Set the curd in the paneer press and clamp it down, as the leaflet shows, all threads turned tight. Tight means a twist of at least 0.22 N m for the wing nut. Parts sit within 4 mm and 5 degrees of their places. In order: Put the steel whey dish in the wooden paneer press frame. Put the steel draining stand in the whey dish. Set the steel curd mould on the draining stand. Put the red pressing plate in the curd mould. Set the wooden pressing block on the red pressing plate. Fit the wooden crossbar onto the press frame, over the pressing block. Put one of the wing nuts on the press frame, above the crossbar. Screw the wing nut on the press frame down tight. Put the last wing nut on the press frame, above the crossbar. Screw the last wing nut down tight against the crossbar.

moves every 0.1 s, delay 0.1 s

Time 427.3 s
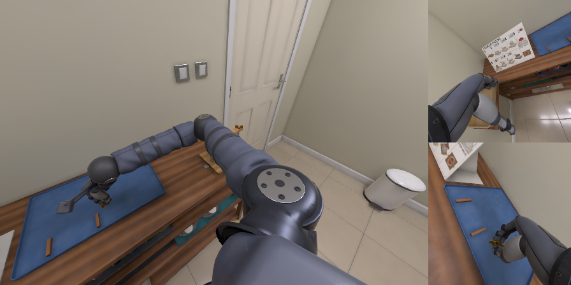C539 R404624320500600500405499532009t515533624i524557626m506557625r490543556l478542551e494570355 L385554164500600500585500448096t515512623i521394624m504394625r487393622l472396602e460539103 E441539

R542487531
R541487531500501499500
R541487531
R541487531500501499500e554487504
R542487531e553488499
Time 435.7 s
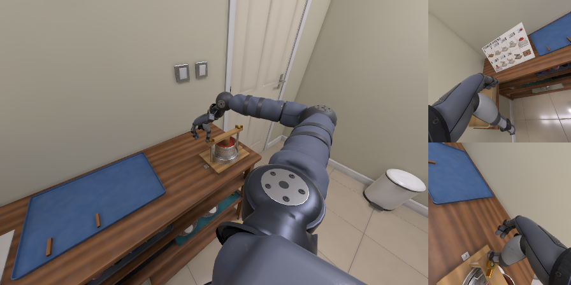C539 R486607392500600500407500538039t522520625i524574626m507574625r490540566l478539560e578557344 L385554164500600500585500448096t515512623i521394624m504394625r487393622l472396602e460539104 E441539

R518500508t493503499
R519501501t491499500
R518502495t492494500
R513502488t494492501
R507501484t497490501e510501491
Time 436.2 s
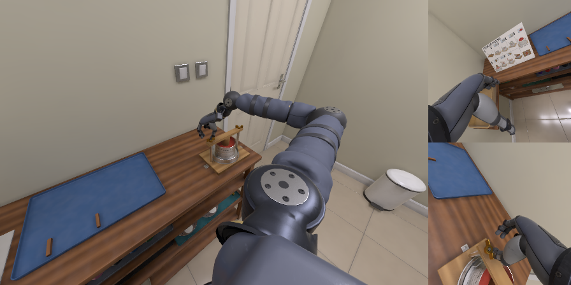C539 R494607392500600500407500538032t513527623i524574626m507574625r490540566l478539560e582557340 L385554164500600500585500448096t515512623i521394624m504394625r487393622l472396602e460539103 E441539

R500500483t500491501e507504494
R493500485t502493501e502502498
R488500490t504495501
R484500495t506498501
R483500501t507500500
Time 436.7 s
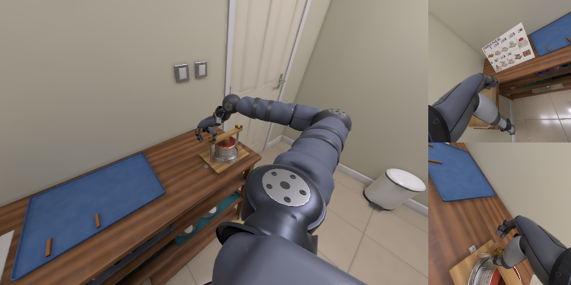C539 R491607385500600500407500538044t509515624i524574626m507574625r490540566l478539560e584557338 L385554164500600500585500448096t515512623i521394624m504394625r487393622l472396602e459539103 E441539

R484500506t507503500
R489500512t506506500
R494499516t504508500
R500499517t501510499
R506500517t497510499
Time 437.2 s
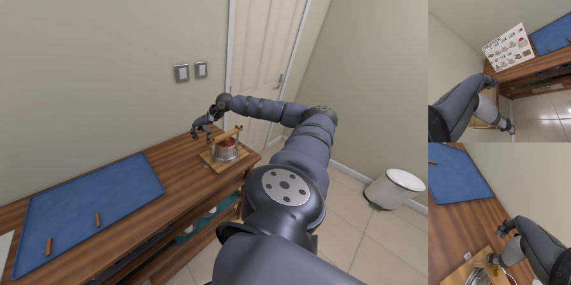C539 R486607390500600500407500538045t521515625i524574626m507574625r490540566l478539560e578557344 L385554164500600500585500448096t515512623i521394624m504394625r487393622l472396602e460539104 E441539

R512501514t494507499
R517501509t493504500
R519501502t491500500
R519501496t491496500
R514501490t493493501
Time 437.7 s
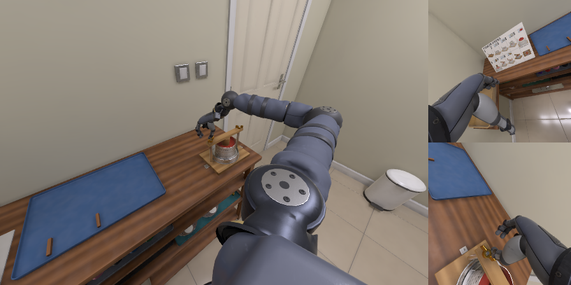C539 R492607393500600500407500538031t516528623i524574626m507574625r490540566l478539560e580557342 L385554164500600500585500448096t515512623i521394624m504394625r487393622l472396602e460539103 E441539

R509501485t496491501
R501500483t500491501
R494500484t502492501
R489500489t504494501
R486500494t506497501
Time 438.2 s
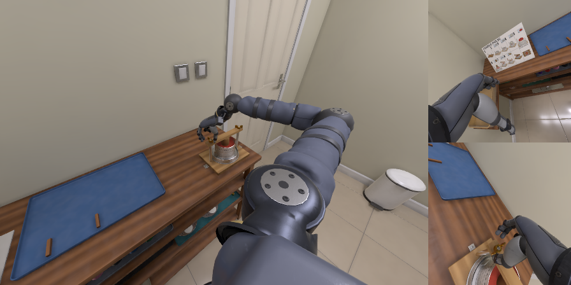C539 R493607386500600500407500538042t509517624i524574626m507574625r490540566l478539560e584556338 L385554164500600500585500448096t515512623i521394624m504394625r487393622l472396602e459539103 E441539

R484500499t507500500
R485500504t507503500
R490500504t506505500
Rt504507500
Rt503509499
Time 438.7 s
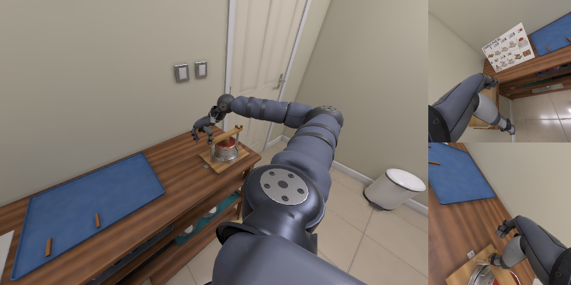C539 R487608386500600500407500538047t516512625i524574626m507574625r490540566l478539560e580557342 L385554164500600500585500448096t515512623i521394624m504394625r487393622l472396602e460539103 E441539

Rt502510499
Rt501509499
Rt499508499
R498500503
R496500509t498506499
